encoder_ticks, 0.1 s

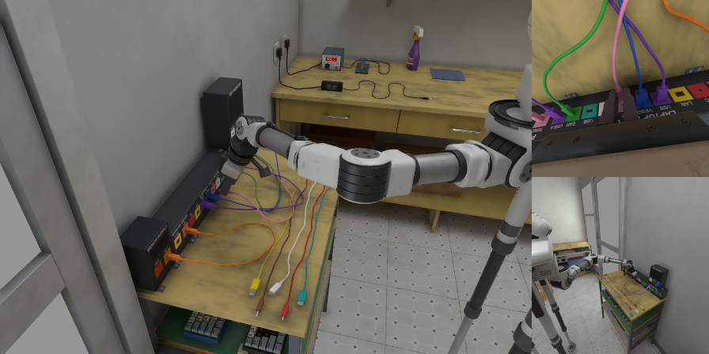R joints -41 96 98 83 -81 -66 -46, 913 -3 59, 39 0 -92, -1 100 0, 10. Torso joints 592. Base. Camera 525 847 721, 25 -79 -56, -96 -29 -2
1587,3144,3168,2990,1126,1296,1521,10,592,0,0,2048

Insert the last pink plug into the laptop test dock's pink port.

1594,3142,3166,2976,1125,1296,1528,0,592,0,0,2048
